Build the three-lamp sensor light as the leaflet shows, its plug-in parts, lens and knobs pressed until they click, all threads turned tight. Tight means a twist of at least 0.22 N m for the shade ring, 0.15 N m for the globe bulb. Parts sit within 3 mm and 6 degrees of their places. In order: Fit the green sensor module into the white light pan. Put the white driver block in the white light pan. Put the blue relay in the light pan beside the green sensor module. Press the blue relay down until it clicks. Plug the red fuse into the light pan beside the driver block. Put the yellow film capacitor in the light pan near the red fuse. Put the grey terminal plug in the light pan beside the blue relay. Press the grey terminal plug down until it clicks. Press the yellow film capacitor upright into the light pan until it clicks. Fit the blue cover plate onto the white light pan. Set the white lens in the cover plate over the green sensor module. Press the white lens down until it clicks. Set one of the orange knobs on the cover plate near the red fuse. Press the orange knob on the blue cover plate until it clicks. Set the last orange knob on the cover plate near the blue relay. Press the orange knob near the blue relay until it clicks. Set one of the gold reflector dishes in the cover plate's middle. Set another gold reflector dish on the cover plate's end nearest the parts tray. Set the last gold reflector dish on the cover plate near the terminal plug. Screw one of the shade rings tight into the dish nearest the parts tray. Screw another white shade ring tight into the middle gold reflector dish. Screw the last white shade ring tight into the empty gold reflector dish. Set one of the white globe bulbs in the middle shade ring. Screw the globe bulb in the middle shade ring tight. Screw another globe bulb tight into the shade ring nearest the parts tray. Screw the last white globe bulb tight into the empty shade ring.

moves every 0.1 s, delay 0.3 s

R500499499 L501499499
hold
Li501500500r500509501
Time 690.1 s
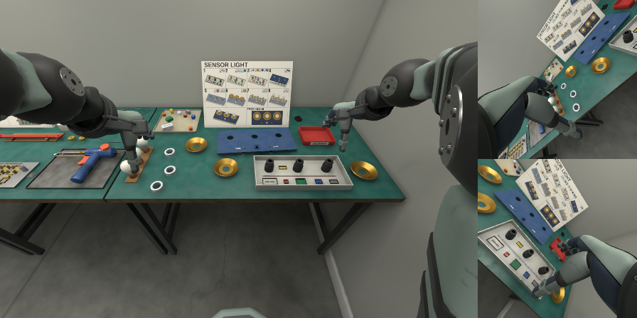C545 R560575347500600500494500600081t513490603i518589604m503590605r489590602e532509265 L448566323499600500506500400081t513510603i518411604m503411605r489410602e403518253 E497545

R501500499 L500500499m501500500r500536496
Li502500500m502500500r502554473
Lr502545457
Lr502521462
Lr501504480
hold
Lr500500496
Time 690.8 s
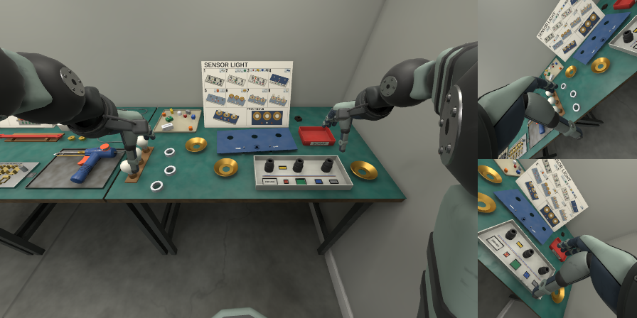C545 R560575348500600500494500600081t513490603i518589604m503590605r489590602e533509265 L448566323499600500506500400081t513510603i519411604m505411605r491463579e403518253 E497545

Lr500499496 B502502496
B506507486
B513513473
B519519459
B525525447
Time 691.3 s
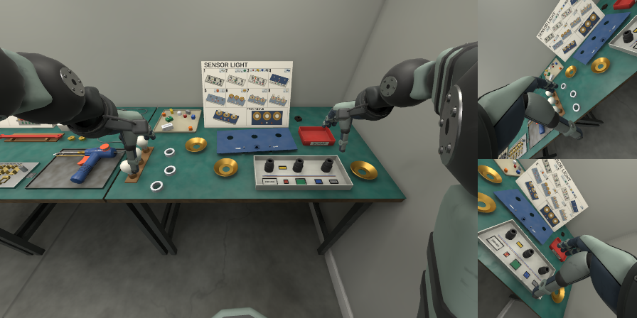C545 R560575348500600500494500600081t513490603i518589604m503590605r489590602e532509265 L448566323499600500506500400081t513511603i520411604m505411605r492467558e403518254 E497545

B530530437
R499499499 B534533430
B536534425
B537534423
B537534424
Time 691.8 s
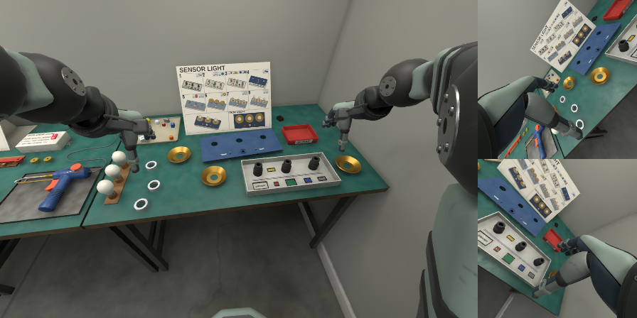C545 R560575348500600500494500600081t513490603i518589604m503590605r489590602e532509266 L448566324499600500506500400081t513511603i520411604m505411605r492466555e403518254 E497545

B535533427
B532530434
B527527442
B522522452
B516517464
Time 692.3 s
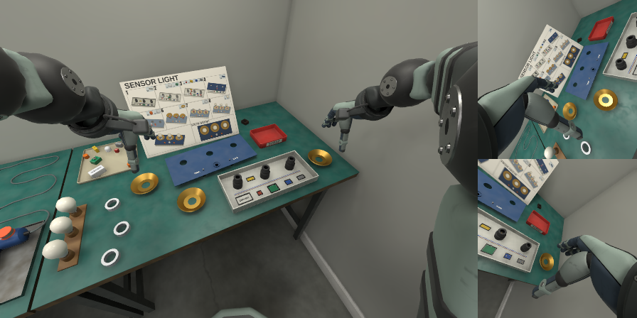C545 R560575348500600500494500600081t513490603i518589604m503590605r489590602e533509265 L448566323499600500506500400081t513511603i520411604m505411605r492466555e403518253 E497545

B510510478
B504504492
hold
hold
hold
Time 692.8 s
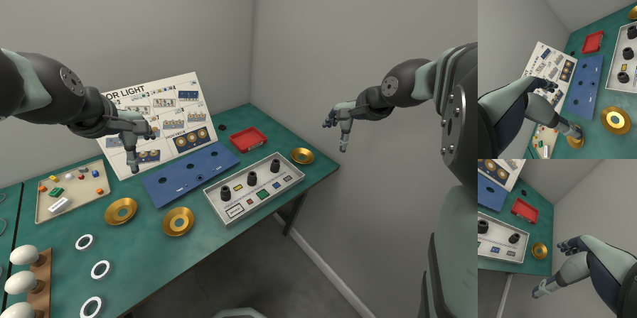C545 R561575347500600500494500600081t513490603i518589604m503590605r489590602e533509264 L448566323499600499506499400081t513511603i520411604m505411605r492466555e403518252 E497545

hold
L498501501i500501501
L488506501500501500500t500496501i500506501m500504500
L476513503t500493501i500510501m500507500
L463520505500502500500t500490501i500511500m500510500
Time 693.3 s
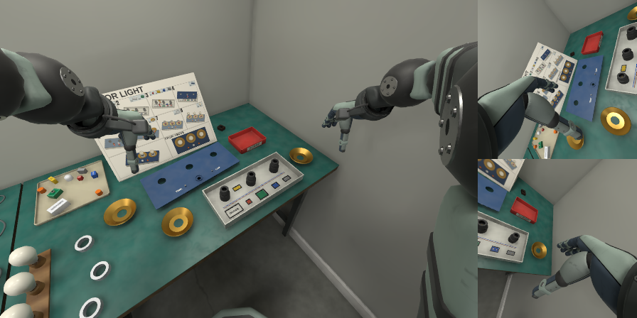C545 R560575348500600500494500600081t513490603i518589604m503590605r489590602e532509265 L448566323499600500506500400081t513511603i520411604m505411605r492466555e403518253 E497545

L456524507500502500500t500490500m500511500
L453526508501503500500t500489500i500506499m500511500
L453526507t500489500i500507500m500511500
L453526507500502500500t500494500i500505500m500505500
L455525507500503500500t500494500i500505500m500505500
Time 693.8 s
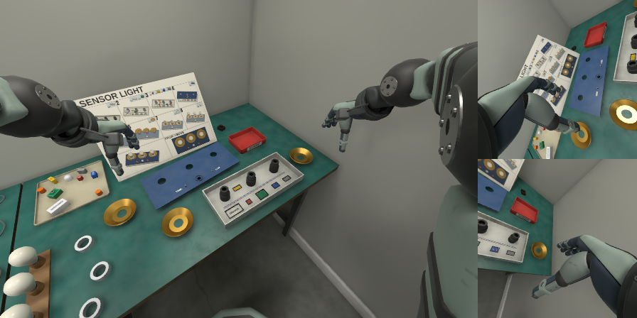C545 R560575347500600500494500600081t513490603i518589604m503590605r489590602e533509265 L434574326500600499504499400066t513501605i520424606m505421605r492466555e393527251 E497545

L455525507500503501500t500494500
L454526507500502501500t501475495i499512498m500513497r500500498
L455525507500502501500t500499500i500502500m500502500r500501500
L454525507501502500500r500500501
L454525508501503500500r500500501e491525498
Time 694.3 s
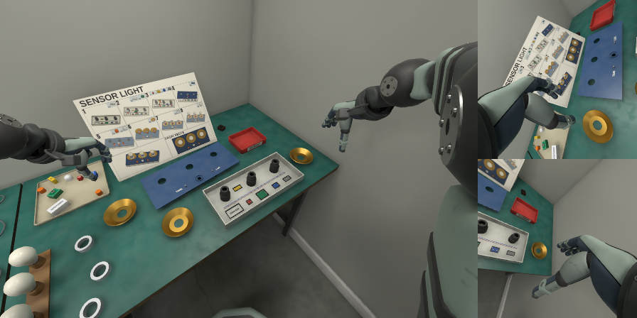C545 R560575347500600500494500600081t513490603i518589604m503590605r489590602e533509265 L409588330500600500498500400045t513489604i520432605m505431605r492466555e380543247 E497545

L455526507500503501500
L454526507500502501500
L455525507501502501500
L455525507501503501500
L455524507500503501500
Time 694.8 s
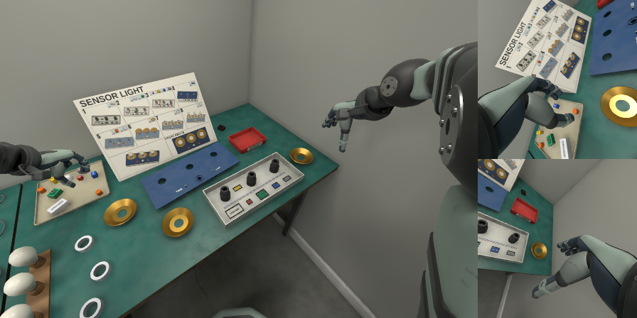C545 R560575347500600500494500600081t513490603i518589604m503590605r489590602e533509265 L385602335500600500494500400041t513487604i520434605m505434605r492466555e375556245 E497545

L454524508500503500500
L455524508
L456524507501502501500
L458523506501502501500
L467520504500502501500
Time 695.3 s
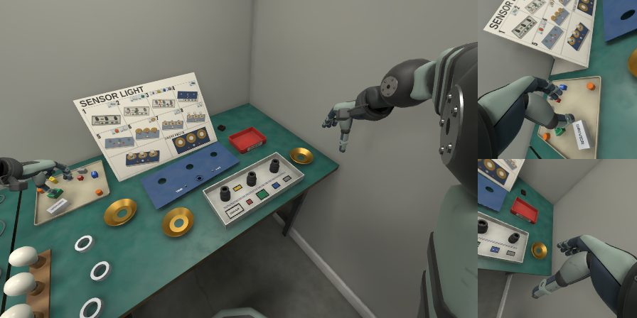C545 R560575347500600500494500600081t513490603i518589604m503590605r489590602e533509265 L360616339500600500488500401042t513488604i520434605m505434605r492466555e376558251 E497545

L477518503
L489510501501501500500
L498502499501500500500
L501498499
hold
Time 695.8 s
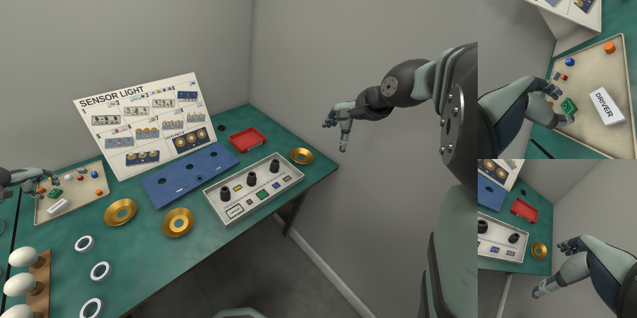C545 R561575347500600500494500600081t513490603i518589604m503590605r489590602e533509265 L341628343500600499485499401042t513488604i520434605m505434605r492466555e381565267 E497545

hold
hold
hold
L502498497
L503497497
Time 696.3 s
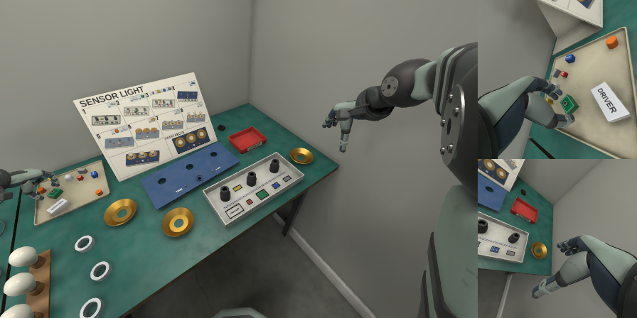C545 R561575347500600500494500600081t513490603i518589604m503590605r489590602e533509265 L340629343500600500485500401042t513488604i520434605m505434605r492466555e381566268 E497545

hold
hold
hold
L501505504
L500511508
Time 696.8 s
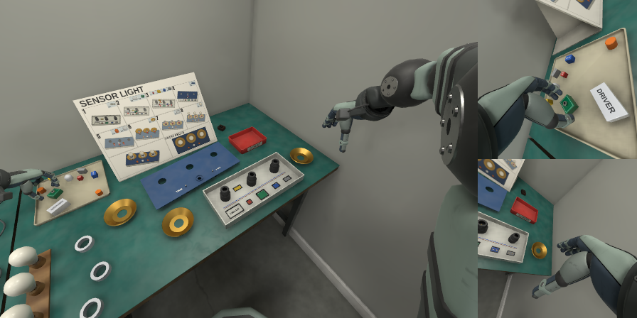C545 R561575347500600500494500600081t513490603i518589604m503590605r489590602e533509265 L340629343500600500485500401042t513488604i520434605m505434605r492466555e381566267 E497545

L500515506
L501514502500500501500
L501507499
hold
hold
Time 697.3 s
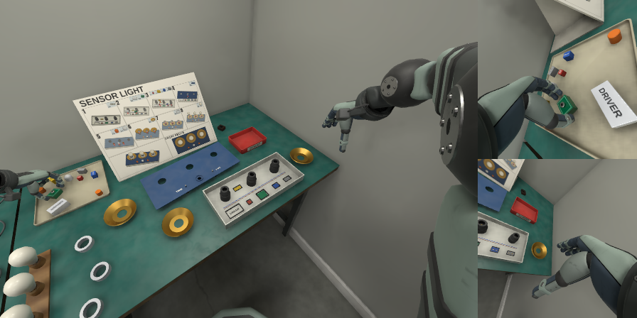C545 R561575347500600500494500600081t513490603i518589604m503590605r489590602e533509265 L340634345500600500485500401042t513488604i520434605m505434605r492466555e383570271 E497545

hold
Lt500497500i500502500m500502500
Lt500494500i500505500m500505500
hold
Lt500495500i500505500m500505500
Lt500495500i500505500m500505500
Li500505500m500505500
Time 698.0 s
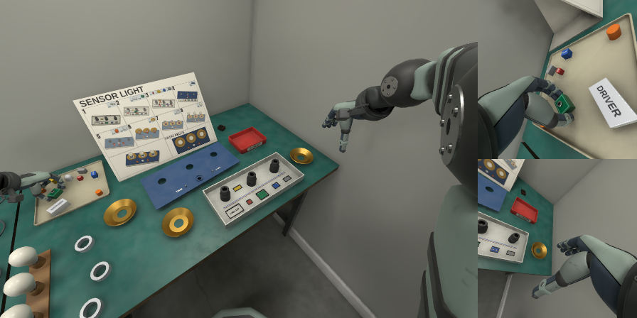C545 R560575347500600500494500600081t513490603i518589604m503590605r489590602e533509265 L340635345500600500485500401038t513486605i520435605m505435605r492466555e382571271 E497545

Lt500501500i500503500m500501500
Lt500493499i500502499m500502499
Lt501486497i500505499m500505498r500500498
Lt502481495i499507498m500507497
L503497499r500500497
L507487499500502500500t501482495i499509498m500509497
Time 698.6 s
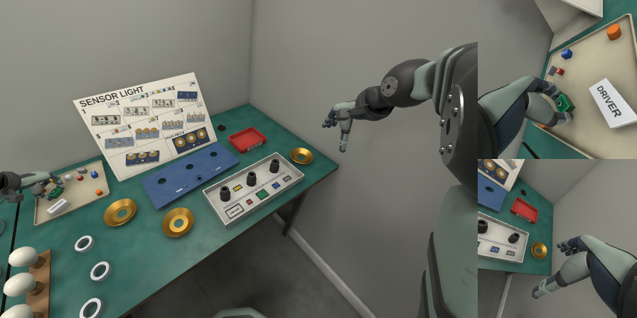C545 R560575347500600500494500600081t513490603i518589604m503590605r489590602e533509265 L340635345500600500485500401030t513483605i520441605m505441605r492466555e382571271 E497545

L514476499500503500500t501483496r500500498
L531478499500505500500r500500498
L549487499500506500500r500500498
L557493498500507500500e491488476
L558495499500508500500r500500498e493495481
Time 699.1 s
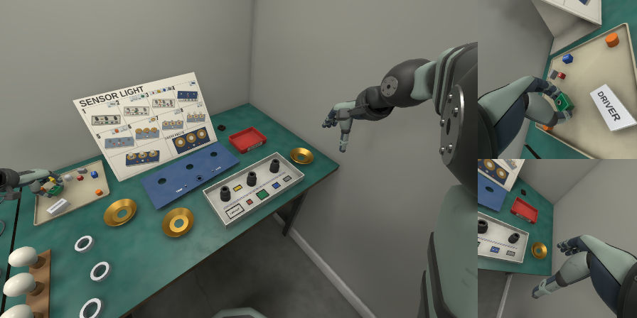C545 R561575347500600500494500600081t513490603i518589604m503590605r489590602e533509264 L342631345500600500483500402027t513481604i520441605m506441605r492466552e382567269 E497545

L558495499500508499500e495498486
L558495500500507499500
L558495499500507500500r500499498
L557495499500507500500
L556495499500507499500
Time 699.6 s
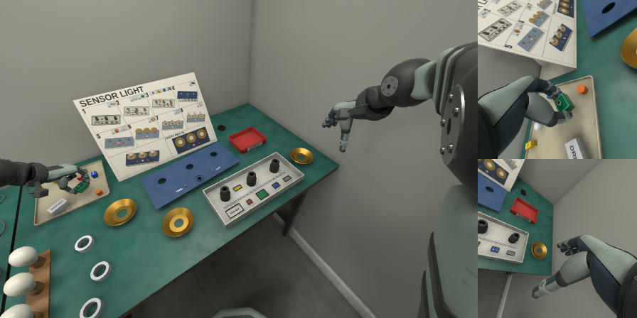C545 R561575347500600500494500600081t513490603i518589604m503590605r489590602e533509265 L370627345500600500470500405027t513481604i520442605m506441605r492466549e378560257 E497545

L557495499500507499500
L557495499500507500500r500499499
L557494500500508500500
L557495499500508499500
L558495499500507499500e512492520
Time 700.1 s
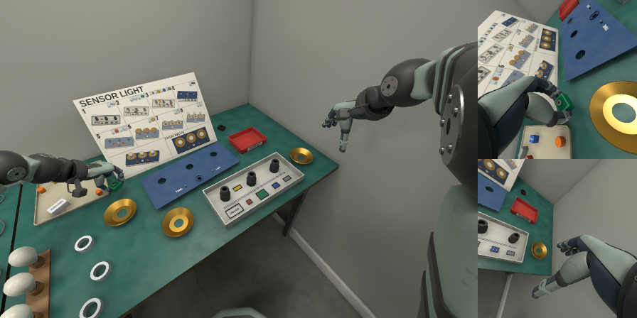C545 R560575347500600500494500600081t513490603i518589604m503590605r489590602e533509265 L399625345500600500458500409027t513481604i520442605m506441605r492465547e378557257 E497545

L557495499500507500500e515492523
L557495499500507500500e518491525
L557495499500507500500
L558494499500507499500
L557495499500507499500t502482496
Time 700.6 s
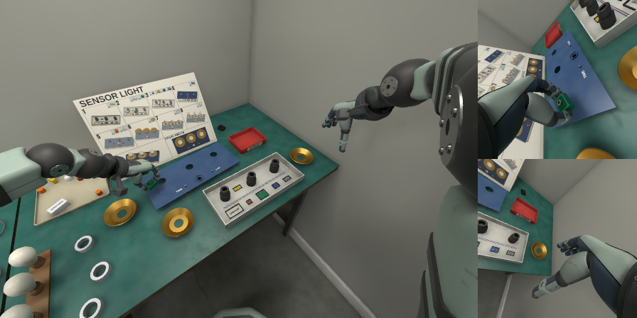C545 R560575347500600500494500600081t513490603i518589604m503590605r489590602e533509265 L429622345500600500447500415027t513481604i520442605m506441605r492464547e384552267 E497545

L557495499500508500500
L557495499501508500500
L556496499501507500500e533496526
L556497499500507500500e535498525
L557500499500507500500e539499525
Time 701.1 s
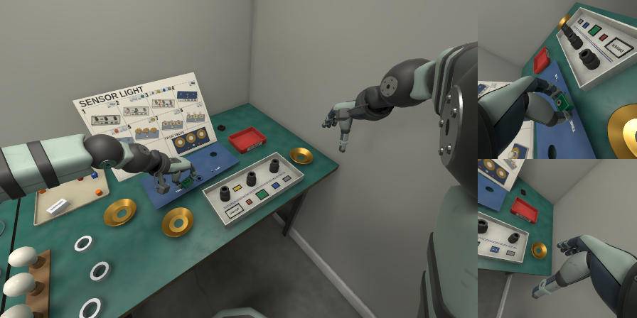C545 R560575347500600500494500600081t513490603i518589604m503590605r489590602e533509265 L459620345500600499436499423027t513481605i520441605m506441605r492464547e397546280 E497545

L557503499500507499500e541501523
L557505499500507499500e542505521
L555508499500507500500e543508519
L554510498501507500500
L551513498501507500500
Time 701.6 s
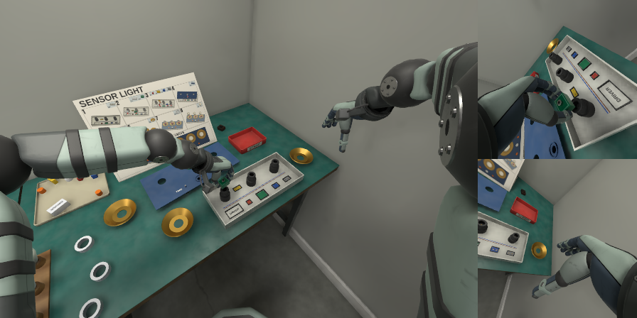C545 R560575347500600500494500600081t513490603i518589604m503590605r489590602e532509265 L486620345499600500427499431027t513481605i520441605m506441605r492464547e417544293 E497545

L545514499501506499500
L529518499500505499500
L513521499500504500500
L502514499
L499505499
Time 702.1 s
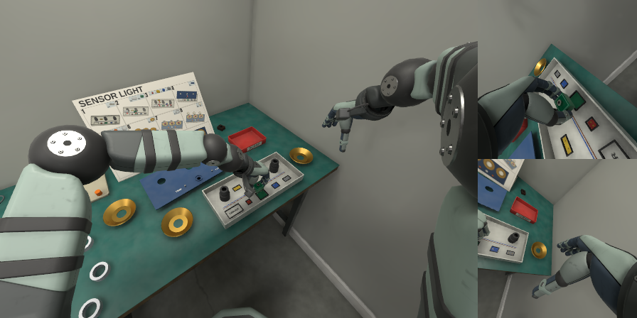C545 R560575347500600500494500600081t513490603i518589604m503590605r489590602e532509264 L516626344500600500418500442027t513481605i520441605m506441605r492464547e439549301 E497545

hold
hold
hold
hold
L498500500
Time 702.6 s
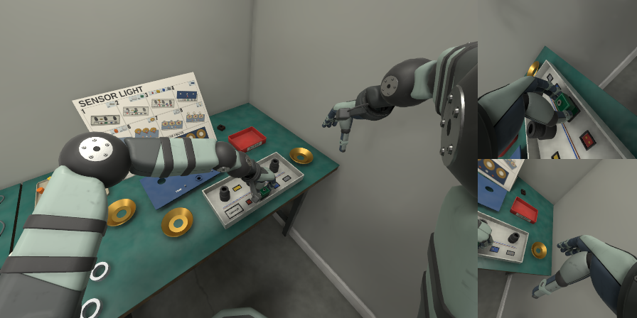C545 R560575347500600500494500600081t513490603i518589604m503590605r489590602e532509264 L519632344500600500416500445027t513481605i520441605m506441605r492464547e442553303 E497545

hold
hold
L499499499
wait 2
L498502499500499500500
L497504499500498500500
L497505499
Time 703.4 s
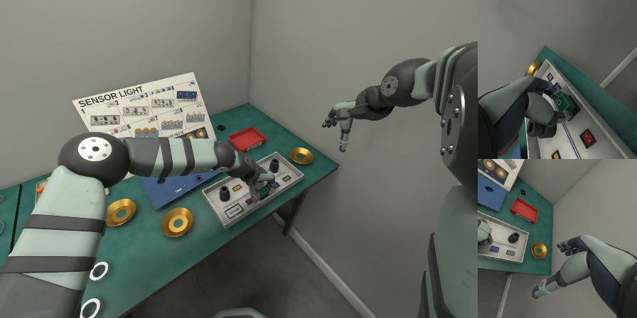C545 R560575347500600500494500600081t513490603i518589604m503590605r489590602e532509264 L519632345500600500417500445027t513481605i520441605m506441605r492464547e442553303 E497545

L498504499
L499503499t503482495m499508498
L499503499
L499505499
hold
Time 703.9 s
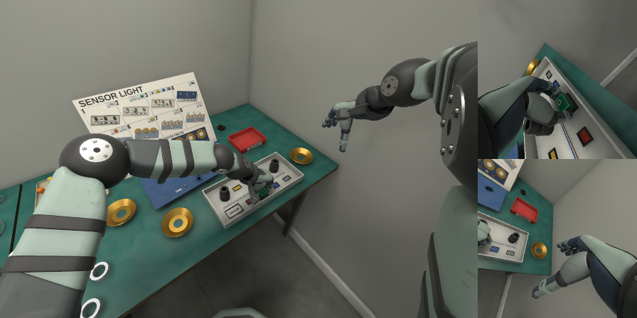C545 R560575347500600500494500600081t513490603i518589604m503590605r489590602e532509264 L518634345500600500417500444027t513481605i520441605m506442605r492464547e442554303 E497545

L499505499
hold
hold
L499502497
L498499495
L499500496
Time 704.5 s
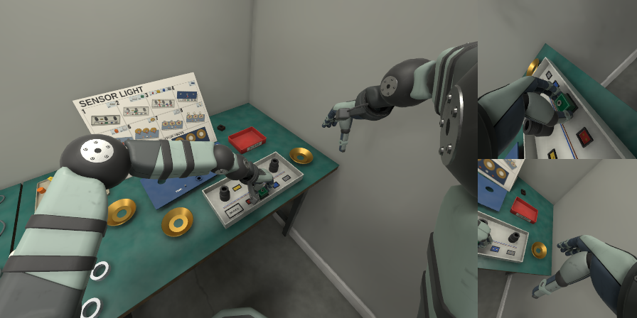C545 R560575347500600500494500600081t513490603i518589604m503590605r489590602e532509265 L518634345500600501417501444027t514481605i520442605m505442604r492464547e442554303 E497545

L500502497
L500504497500500500500
L500505497
L499506498t501482495m500507499
L499505498
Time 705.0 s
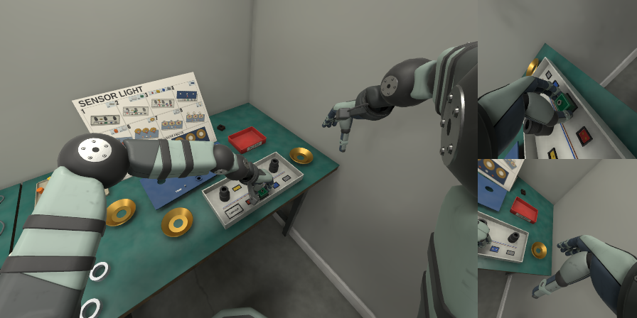C545 R560575347500600500494500600081t513490603i518589604m503590605r489590602e532509264 L518634345500600500418500443027t514481605i520441605m505442605r492464547e441554303 E497545

hold
hold
L499502498
L500499499
R500499499 L500500499
L500502499e500506502
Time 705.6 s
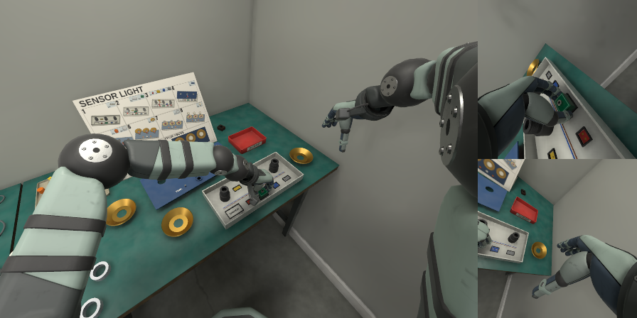C545 R560575347500600500494500600081t513490603i518589604m503590605r489590602e532509265 L518634345500600501418501443027t513481605i520442605m505442604r492464547e441554303 E497545

L500504499
L499506499
hold
hold
L499505498
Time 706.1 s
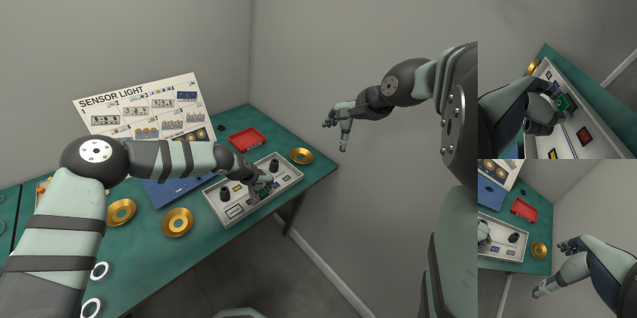C545 R560575347500600500494500600081t513490603i518589604m503590605r489590602e532509265 L518634345500600501418501443027t513481605i520442605m505442605r492464547e441555303 E497545

hold
hold
L499502499
L499499499
L500500499
L500502499
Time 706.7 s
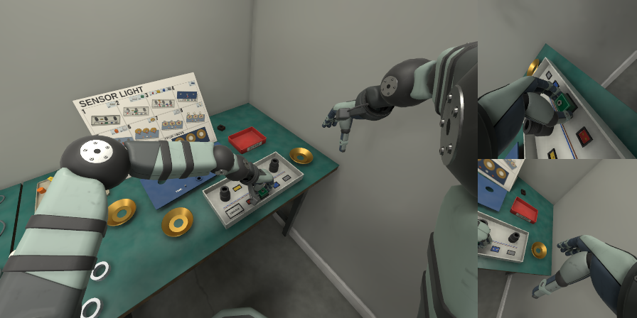C545 R560575347500600500494500600081t513490603i518589604m503590605r489590602e532509265 L518634345500600501418501443027t513481605i520442605m505442605r492464547e441555304 E497545

L500504499
L499506499
hold
hold
L499499498
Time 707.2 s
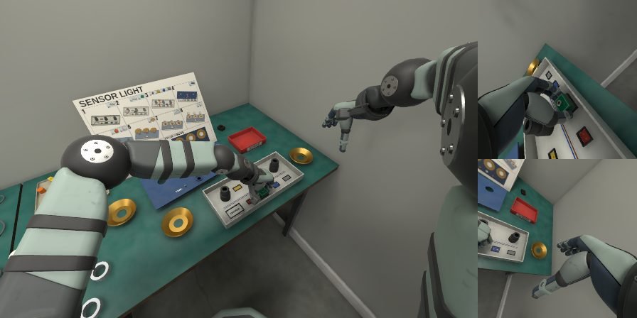C545 R560575347500600500494500600081t513490603i518589604m503590605r489590602e532509265 L519634345500600501418501443027t513481605i520442605m505442605r492464547e442555304 E497545

L499494498
L499494499
hold
hold
L500499499
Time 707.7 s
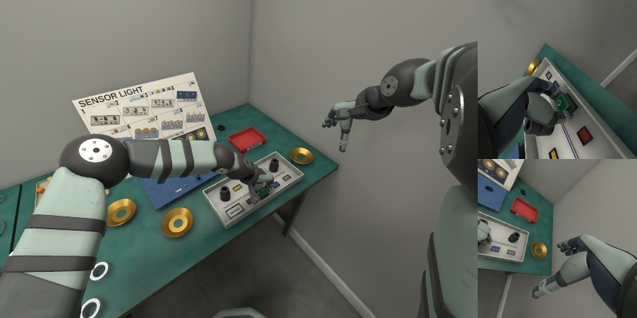C545 R560575347500600499494500600081t513490603i518589604m503590605r489590602e532509264 L518633345500600500417500444027t513481605i520442605m505441606r492464547e441554303 E497545

hold
L500501500
L501502500501500500500
L500503500
L500503499
L499503499
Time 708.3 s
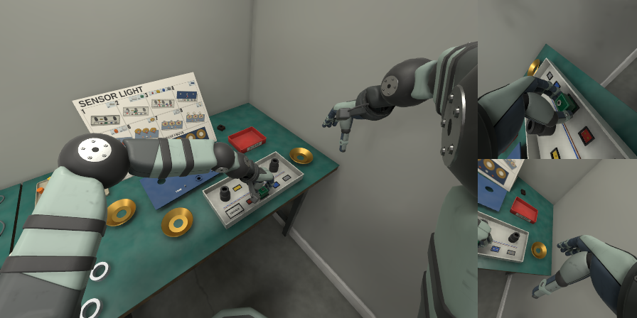C545 R560575347500600500494500600081t513490603i518589604m503590605r489590602e532509264 L518633345500600500417500443027t513481605i520442605m505441606r492464547e442554303 E497545

L500503499
L500504499
L500504499
L499505499500500501500
Lt500482495
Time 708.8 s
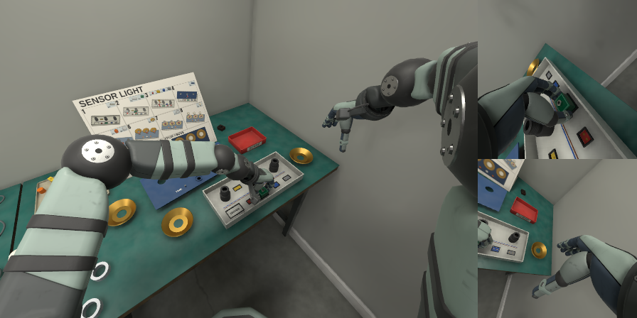C545 R560575347500600500494500600081t513490603i518589604m503590605r489590602e532509265 L519634346500600501418501443027t513481605i520442605m505442606r492464547e442555303 E497545

L499504499
hold
hold
L498501499
L498498498
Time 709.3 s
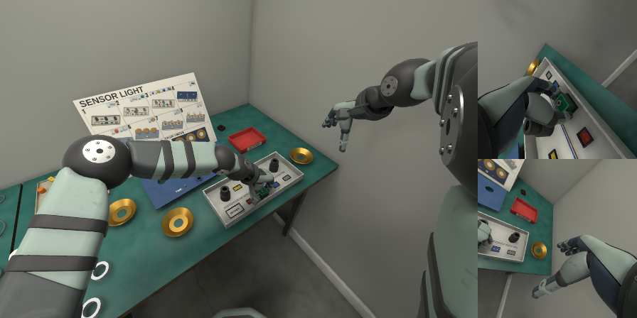C545 R560575347500600500494500600081t513490603i518589604m503590605r489590602e532509265 L519635346500600502418501443027t513482604i520442605m505442605r492464547e442555304 E497545

L498499498
L498501498
L498503498
L499505498
hold
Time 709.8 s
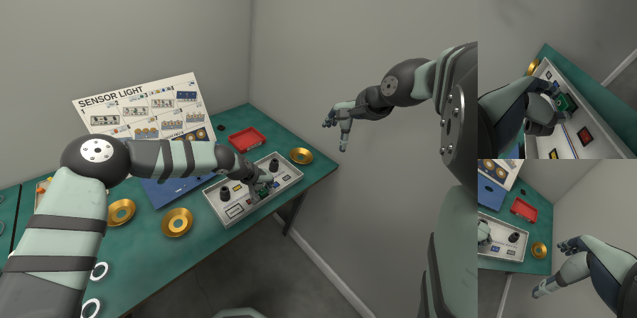C545 R560575347499600500494500600081t513490603i518589604m503590605r489590602e532509264 L518634345499600501418500443027t513481604i520442605m506441606r492464547e442554303 E497545

hold
hold
L498501497
L498498496
L498499497
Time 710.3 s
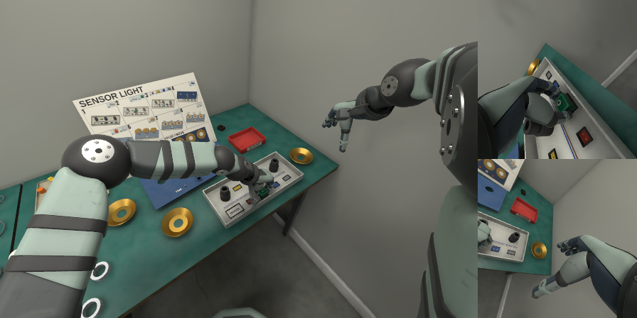C545 R560575347500600500494500600081t513490603i518589604m503590605r489590602e532509265 L518635346500600502418501443027t512481604i520442605m505441605r492464547e442554303 E497545

L499502497t503483496m499509497
L499504497
L498505497
L498505498
hold
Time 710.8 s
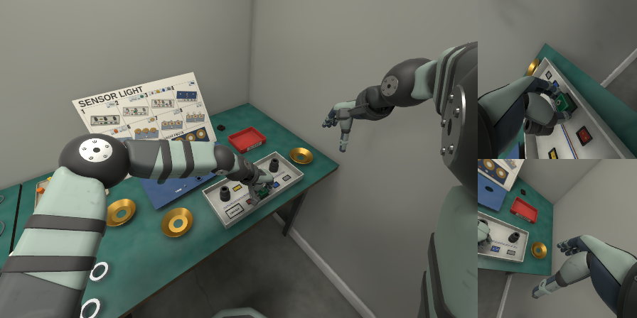C545 R560575347500600500494500600081t513490603i518589604m503590605r489590602e532509264 L518634345500600502418501443027t512480604i520441605m505440606r492464547e442554303 E497545

hold
L499501498
L499499499
hold
L499501499
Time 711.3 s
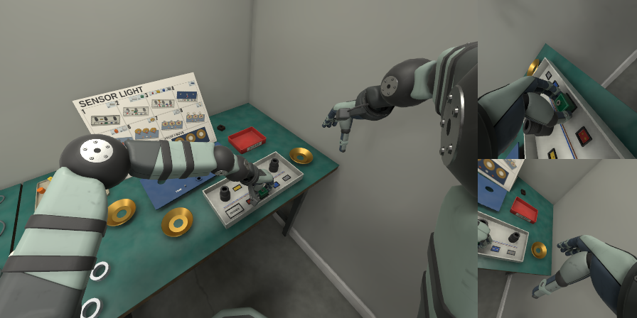C545 R560575347500600500494500600081t513490603i518589604m503590605r489590602e532509265 L518635345500600502418501443027t512481604i520441605m505441605r492464547e441554303 E497545

L499503499
L499504499
L499504499
hold
hold
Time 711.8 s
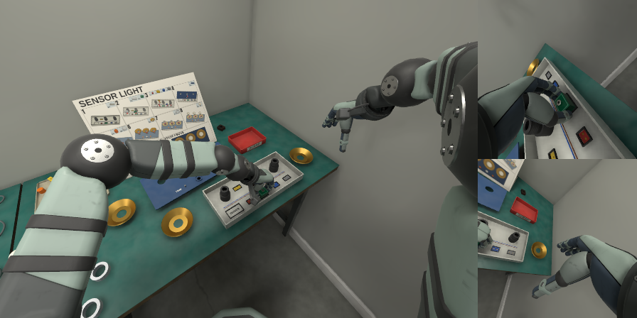C545 R560575347500600500494500600081t513490603i518589604m503590605r489590602e532509265 L518635345500600502418501443027t513481604i520441605m505441605r492464547e442554303 E497545

L499498499
L499493498
L499493499
hold
hold
hold
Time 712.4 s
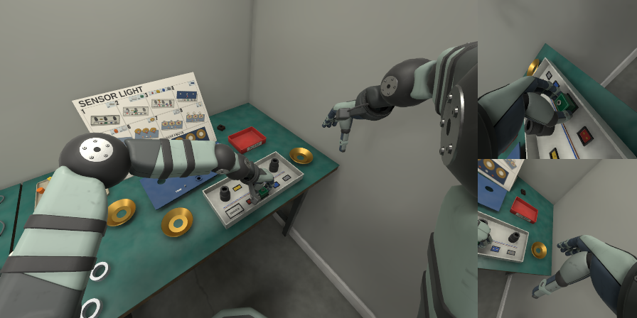C545 R560575347500600499494500600081t513490603i518589604m503590605r489590602e532509264 L518633345499600501418500443027t513481604i520441605m505441606r492464547e442553303 E497545

L501500500
L501502500
L500503500
L499503499
L500503499
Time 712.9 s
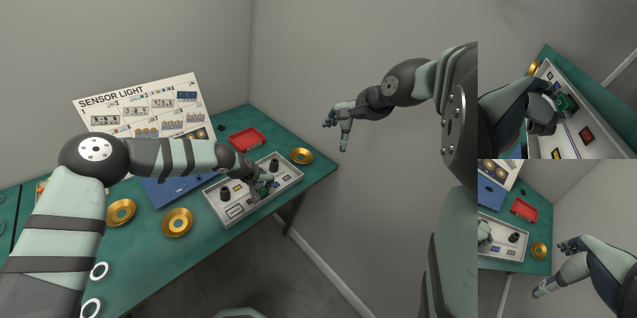C545 R560575347500600500494500600081t513490603i518589604m503590605r489590602e532509264 L518633345499600501418500443027t513481604i520441605m505441606r492464547e442553303 E497545

L500503499
L500503499
L499504499
hold
L499504499
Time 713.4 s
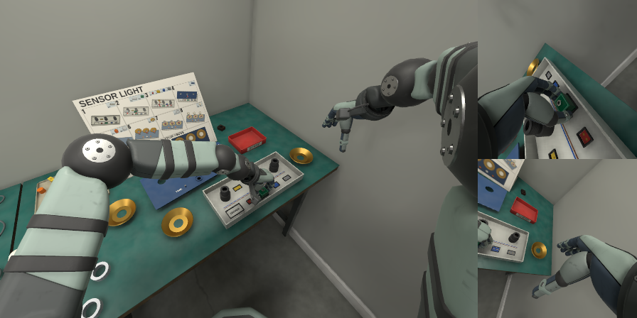C545 R560575347500600500494500600081t513490603i518589604m503590605r489590602e532509265 L519635345499600501418500443027t513481605i520442605m505442605r492464547e443554303 E497545

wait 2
L499501499t500482495i499509498m501507498
L498498498
L498499498
L498501498
L499503498
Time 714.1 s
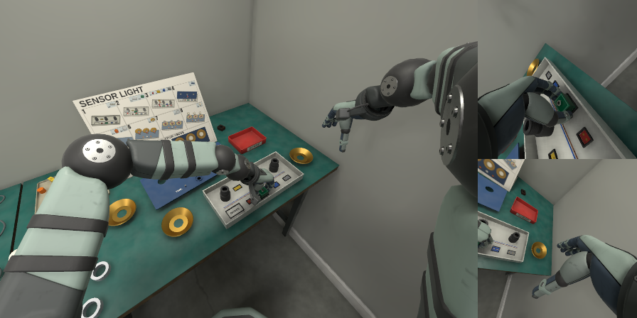C545 R560575347500600500494500600081t513490603i518589604m503590605r489590602e532509265 L519635346499600502418500443027t513481605i520442605m505442605r492464547e443554303 E497545

L499504498e499507502
hold
hold
L498501498
L497498497
